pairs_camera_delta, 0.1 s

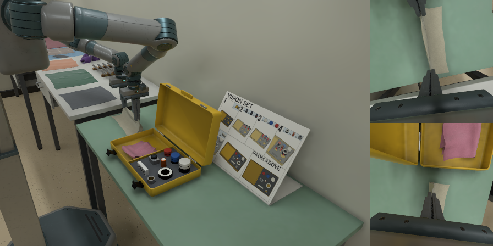R -244 -25 1482, -1 88 47, -87 22 -43, 2. L -335 -98 1620, -1 89 47, -87 22 -44, 2. Base. Camera 743, 1 -88 -47

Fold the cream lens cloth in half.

R: position x=+17 y=+9 z=+15 rotation rx=+0.2 ry=+0.1 rz=-0.1 grip=-2 | L: position x=+16 y=+9 z=+15 rotation rx=+0.0 ry=+0.1 rz=-0.3 grip=+3 | base forward=+0 left=+0 turn_left=+0.0
